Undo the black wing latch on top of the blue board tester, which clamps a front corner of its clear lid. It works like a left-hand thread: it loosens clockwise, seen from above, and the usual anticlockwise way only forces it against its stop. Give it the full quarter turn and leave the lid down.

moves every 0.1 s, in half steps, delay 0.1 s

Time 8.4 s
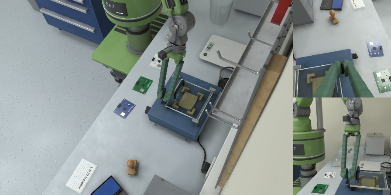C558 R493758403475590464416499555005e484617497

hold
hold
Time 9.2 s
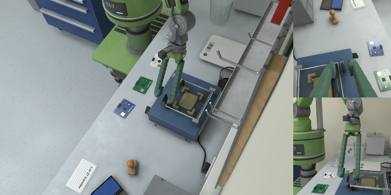C558 R494757403476590464417500555040e484617497

R499458504
R498444509
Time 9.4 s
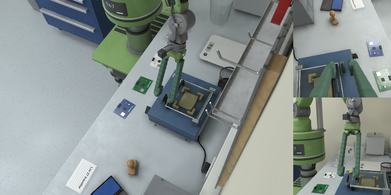C558 R494755403476590463417500555040e484615498

R496432516
R493424525
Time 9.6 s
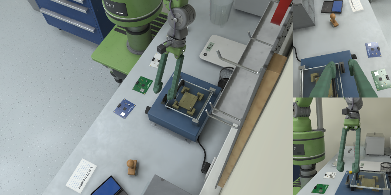C558 R493749404476590463416500555040e483611501

R489424534
R489430541
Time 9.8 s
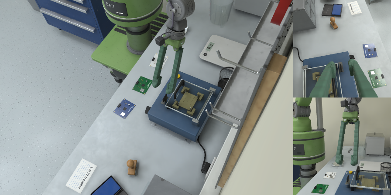C558 R493741407476590463416500555040e481606506

R491446538
R492462530
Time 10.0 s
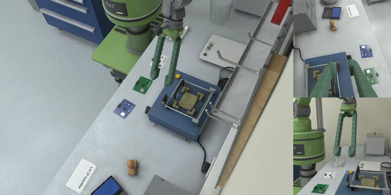C558 R491733411476590463416501555040e478600512

R494482516
hold
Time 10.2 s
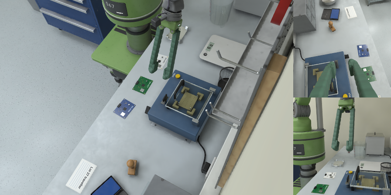C558 R491728415476590463416501555040e477597516

hold
hold
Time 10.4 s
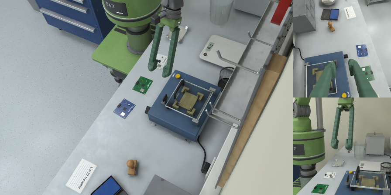C558 R490727415476590463416500555040e476596516

hold
hold
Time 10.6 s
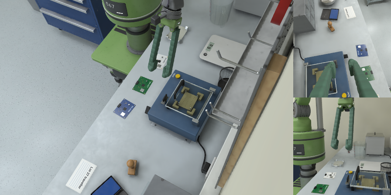C558 R490728415476590463417500555040e476596516

R500500500
hold
